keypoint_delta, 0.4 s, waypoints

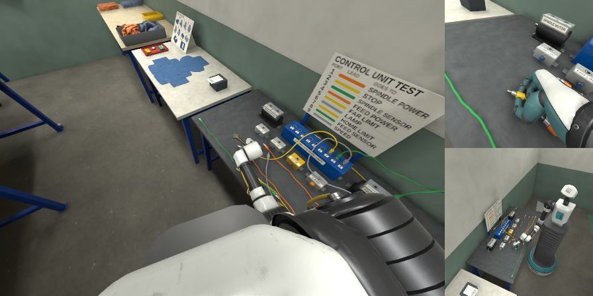R 113 735 504, -36 91 18, 54 5 84, 1, tips 18 35 105, 19 59 107, 6 44 65, -10 41 58, -21 40 53. Base. Head -18 55. Camera 730, 0 82 57, 100 0 0

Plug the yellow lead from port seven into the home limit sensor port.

R500494500503501504498500496t503518490i503482489m500501498r499501499l500501499 B500500500 E500500
